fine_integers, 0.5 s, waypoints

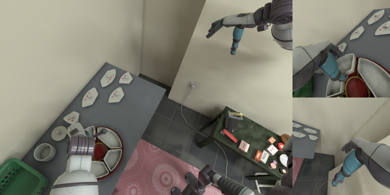R 597 -327 408, 0 0 -100, 100 0 0, 119, tips 21 -14 152, 30 130 154, 6 130 155. L 721 426 92, -1 -1 -100, -99 -13 1, 71, tips 22 -12 153, 33 -104 155, 9 -103 155. Base. Camera 396 352 898, 34 -35 -87, -64 -77 7
59691,-32719,40764,22222,22200,20,11900,2128,-1359,15191,2994,12959,15360,574,13026,15451,72138,42623,9203,23536,-20668,3,7097,2185,-1207,15344,3330,-10358,15499,900,-10329,15454,0,0,0

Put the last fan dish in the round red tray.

59686,-32735,40759,22223,22200,20,11900,2124,-1353,15192,2996,12954,15362,572,13023,15453,72149,42613,6365,23590,-20717,72,5610,2257,-2949,15232,3253,-9544,15465,895,-9429,15365,-9,1,0
